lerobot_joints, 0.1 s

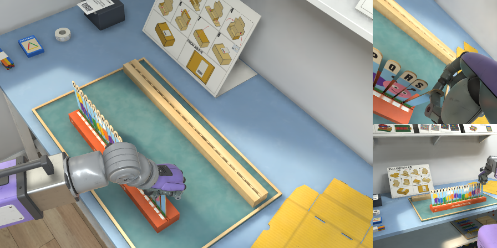R joints 9 99 56 8 -66 -19, 671 -59 140, -5 -6 -100, 99 15 -6, 0, tips 18 41 103, 20 51 102, 7 32 70, -8 28 65, -17 31 56. Torso joints 523. Base. Camera 464 -601 1101, 27 58 -77, 92 -38 4
{"j1.pos": 8.5, "j2.pos": 99.1, "j3.pos": 56.4, "j4.pos": 7.5, "j5.pos": -66.3, "j6.pos": -19.3, "grip.pos": 0, "thumb_x.pos": 17.9, "thumb_y.pos": 40.5, "thumb_z.pos": 103.2, "index_x.pos": 20.2, "index_y.pos": 51.4, "index_z.pos": 101.8, "middle_x.pos": 7.1, "middle_y.pos": 32.2, "middle_z.pos": 70.0, "ring_x.pos": -7.7, "ring_y.pos": 28.4, "ring_z.pos": 64.7, "little_x.pos": -16.9, "little_y.pos": 30.7, "little_z.pos": 56.4, "t1.pos": 523.3, "forward.pos": 0.0, "left.pos": 0.0, "turn_left.pos": 0.0}

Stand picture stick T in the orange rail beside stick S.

{"j1.pos": 8.5, "j2.pos": 98.8, "j3.pos": 56.8, "j4.pos": 7.5, "j5.pos": -66.0, "j6.pos": -19.3, "grip.pos": 0, "thumb_x.pos": 19.9, "thumb_y.pos": 56.4, "thumb_z.pos": 92.0, "index_x.pos": 23.0, "index_y.pos": 37.5, "index_z.pos": 90.6, "middle_x.pos": 7.1, "middle_y.pos": 32.3, "middle_z.pos": 70.0, "ring_x.pos": -7.9, "ring_y.pos": 27.9, "ring_z.pos": 64.0, "little_x.pos": -16.6, "little_y.pos": 30.7, "little_z.pos": 56.7, "t1.pos": 523.3, "forward.pos": 0.0, "left.pos": -0.2, "turn_left.pos": 0.0}
